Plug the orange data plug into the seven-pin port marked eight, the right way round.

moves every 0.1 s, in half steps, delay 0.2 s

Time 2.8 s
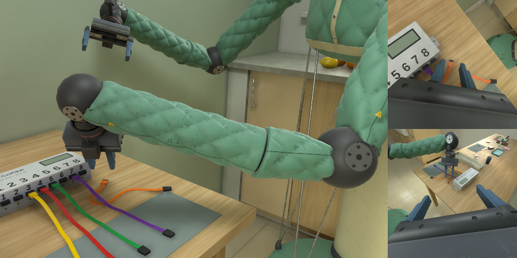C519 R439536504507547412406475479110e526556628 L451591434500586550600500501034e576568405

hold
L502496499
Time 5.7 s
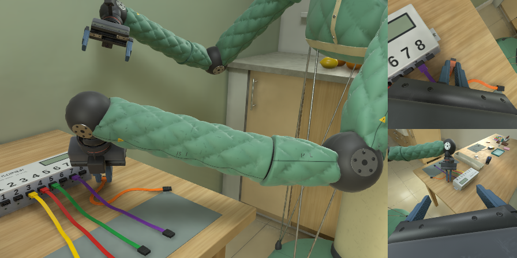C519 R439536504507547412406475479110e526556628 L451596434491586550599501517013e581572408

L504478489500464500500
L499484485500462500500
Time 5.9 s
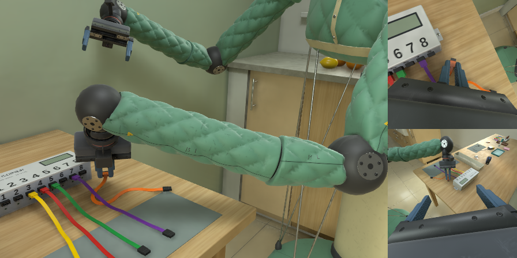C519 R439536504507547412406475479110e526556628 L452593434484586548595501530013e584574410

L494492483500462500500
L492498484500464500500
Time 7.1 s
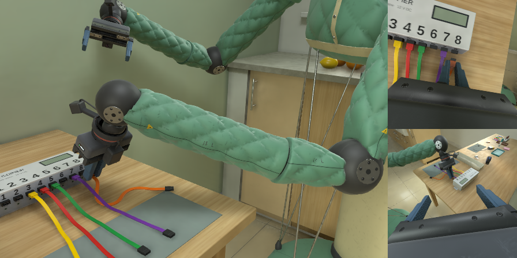C519 R439536504507547412406475479110e525556628 L444594430461587531562500578013e588580421

hold
hold
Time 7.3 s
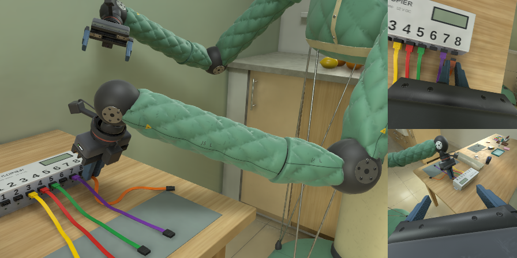C519 R439536504507547412406475479110e525556628 L444594430461587531562500578013e588580422

hold
L498498501
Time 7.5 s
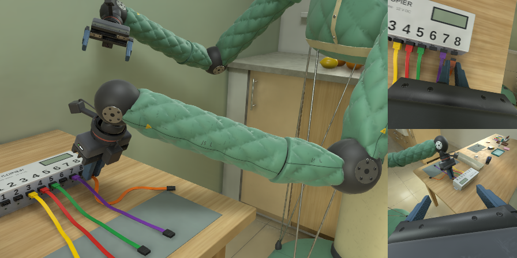C519 R439536504507547412406475479110e526556628 L444594430461586531562500578013e588580422

L496498502498500501500
L495498503
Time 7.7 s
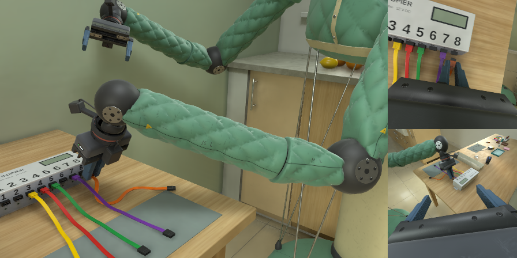C519 R439536504507547412406475479110e526556628 L444594430461586531562500578013e588580422

L495498504
L495496504
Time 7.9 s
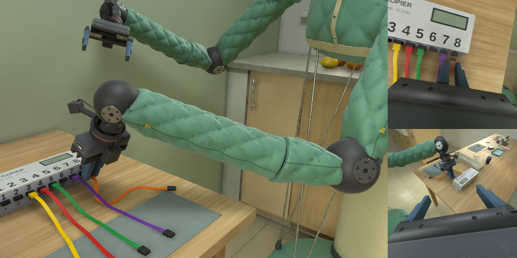C519 R439536504507547412406475479110e526556628 L443594431461587531562501578013e587580422

L495496504
L494496505
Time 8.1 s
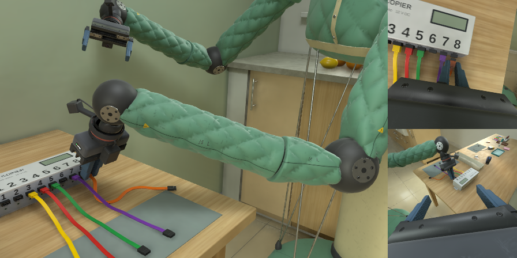C519 R439536504507547412406475479110e525556628 L443594431461587530562501578013e586580422

L494496505
L492496506
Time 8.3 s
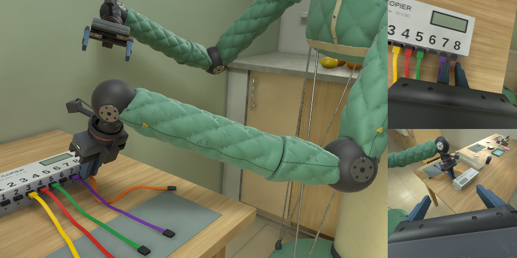C519 R439536504507547412406475479110e525556628 L442594432461587530562501578013e586580422

L491496509
L489496510502498504500
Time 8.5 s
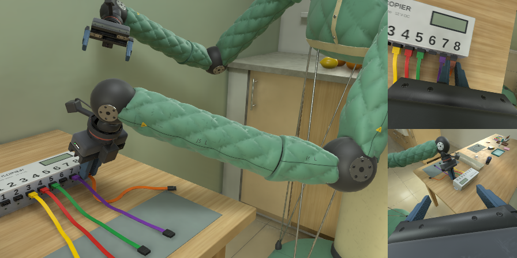C519 R439536504507547412406475479110e525556628 L442594432461587530562500578013e585579423

R502496499
L490498507
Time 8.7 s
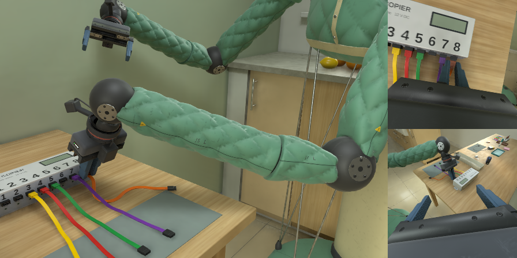C519 R439536504507547412406475479110e525556628 L442594432461587530562500579013e585579423

hold
L494498505
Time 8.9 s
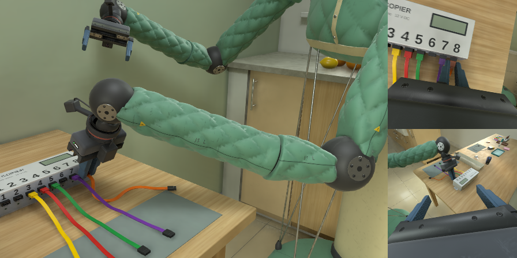C519 R439535504507547412406475479110e525556628 L441594432461587530562500579013e585579423

L497498504502500504500
hold
hold
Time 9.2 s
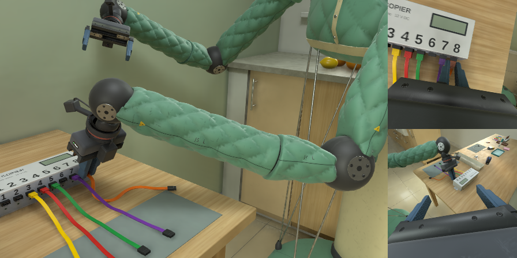C519 R439535504507547412406475479110e525556628 L441594432461587530562500579013e585579423

R503498501
hold
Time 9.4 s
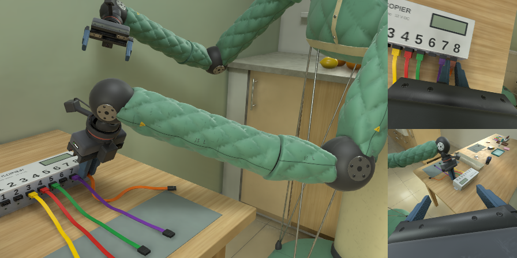C519 R439535504507547412406475479110e525556628 L441594432461587530562500579013e585579423

hold
L500496500
L504496498
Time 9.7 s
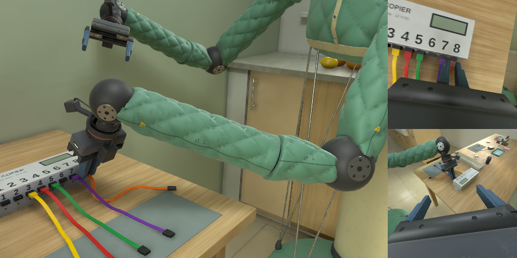C519 R439536504507547412406475479110e525556628 L441594432461587530562500579013e585579423

hold
L505496496
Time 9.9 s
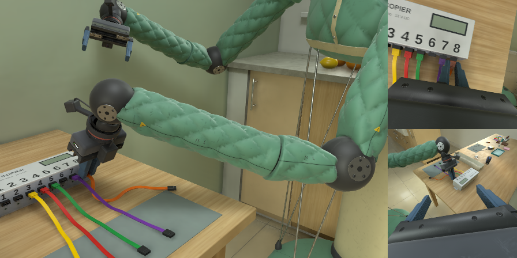C519 R439536504507547412406475479110e525556628 L441594432460587531562501579013e585580423

hold
hold
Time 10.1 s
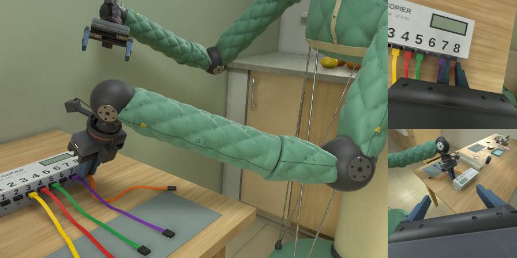C519 R439536504507547412406475479110e526556628 L441594432460586531562501579013e585580423

R504496498 L504496498
L502496499500500500510
L502496499500500500503
hold
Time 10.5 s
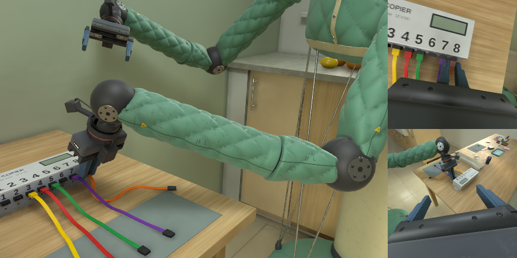C519 R439536504507547412406475479110e525556628 L441594432460586531562501579018e585580423

hold
hold
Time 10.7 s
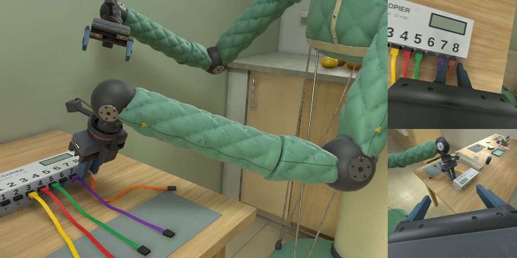C519 R439535504507547412406475479110e525556628 L442594432460586531562500579017e586580423

R502496499 L502498499
hold
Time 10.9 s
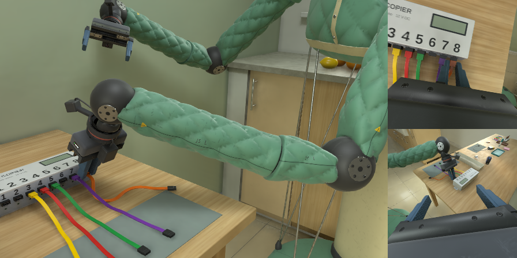C519 R439536504507547412406475479110e525556628 L441594432460586531562501579016e585580423

R504496498
hold
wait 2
